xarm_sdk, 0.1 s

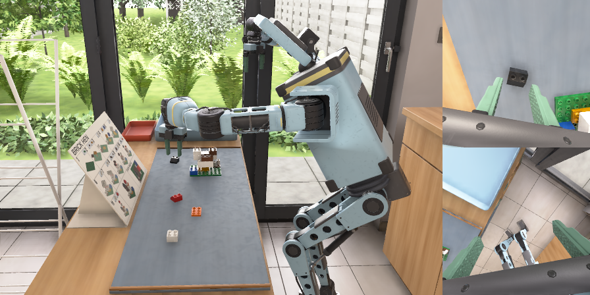R 459 -320 1111, 0 0 -100, -38 -93 0, 110. L 648 190 815, 0 0 -100, -100 -7 0, 43. Base. Camera -136 1547 1446, 36 -86 -36, -92 -38 0
right.set_servo_cartesian([458.8, -320.2, 1110.6, 180.0, 0.2, -22.2])
right.set_gripper_position(850)
left.set_servo_cartesian([647.8, 189.8, 814.7, 180.0, -0.1, -86.1])
left.set_gripper_position(330)
base.move(0.0, 0.0, 0.0)

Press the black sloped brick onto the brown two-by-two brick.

right.set_servo_cartesian([458.6, -320.0, 1110.3, 180.0, 0.2, -22.2])
left.set_servo_cartesian([647.4, 186.8, 808.7, 180.0, -0.1, -85.9])
base.move(0.0, 0.1, 0.0)
